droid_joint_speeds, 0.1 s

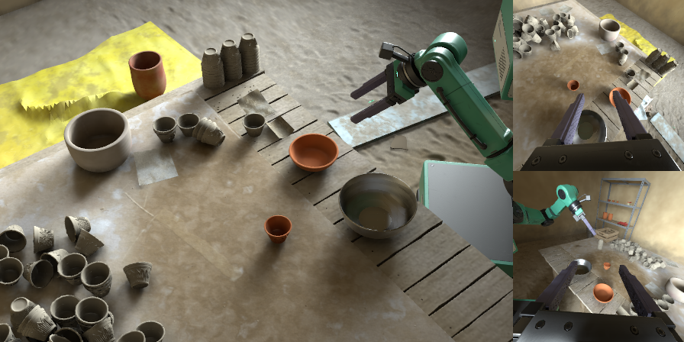R joints 47 56 -30 89 -46 76 -68, 457 -106 416, 8 96 -25, 100 -6 7, 80. L joints 11 72 23 121 -104 87 34, 450 282 357, 69 -10 -72, 8 -98 21, 54. Torso joints 497. Camera 452 1330 1250, 15 -67 -72, -98 -17 -4

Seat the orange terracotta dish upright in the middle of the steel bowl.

[0.03, 0.00, -0.01, -0.01, 0.00, 0.01, 0.02, 0.00, 0.21, -0.17, -0.81, 0.17, -0.52, -0.22, 0.75, 0.37, -0.009]
